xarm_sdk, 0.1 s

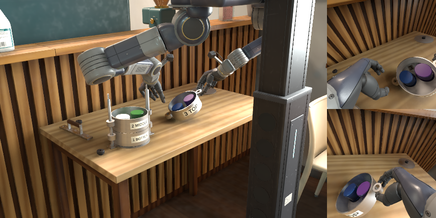R 367 -166 115, 28 43 -86, 87 -49 4, 22, tips 15 28 124, 23 66 126, 6 64 124, -10 43 56, -22 41 51. L 424 39 119, -8 -44 -90, -99 16 1, 44, tips 15 -17 124, 24 -76 125, 6 -77 125, -10 -40 66, -22 -39 59. Base. Camera -628 965 579, 70 -63 -34, -68 -74 -2
right.set_servo_cartesian([367.5, -166.3, 114.9, 177.7, -30.8, 61.8])
right.set_gripper_position(197)
right.move_thumb(15.1, 27.9, 124.1)
right.move_index(23.4, 66.3, 125.7)
right.move_middle(6.0, 64.1, 123.8)
right.move_ring(-10.1, 42.9, 55.9)
right.move_little(-21.9, 41.4, 50.8)
left.set_servo_cartesian([423.8, 39.0, 119.1, 179.5, -26.2, -99.0])
left.set_gripper_position(393)
left.move_thumb(14.9, -17.1, 124.2)
left.move_index(23.5, -76.4, 125.1)
left.move_middle(6.1, -76.5, 125.1)
left.move_ring(-9.9, -40.3, 66.0)
left.move_little(-21.7, -39.0, 59.1)
base.move(0.0, 0.0, 0.0)

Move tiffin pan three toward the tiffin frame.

right.set_servo_cartesian([367.4, -166.7, 114.9, 177.5, -31.0, 62.2])
right.set_gripper_position(68)
right.move_thumb(17.8, 47.1, 117.9)
right.move_index(21.9, 54.2, 122.3)
right.move_middle(5.9, 58.6, 122.3)
right.move_ring(-10.2, 43.2, 55.8)
right.move_little(-21.4, 41.0, 51.4)
left.set_servo_cartesian([424.6, 40.7, 119.3, 179.6, -27.2, -99.4])
left.set_gripper_position(394)
left.move_thumb(15.0, -17.1, 124.3)
left.move_index(23.5, -76.5, 125.0)
left.move_middle(6.1, -76.9, 125.1)
left.move_ring(-9.9, -40.4, 66.1)
left.move_little(-21.4, -38.9, 59.1)
base.move(0.0, -0.2, 0.0)
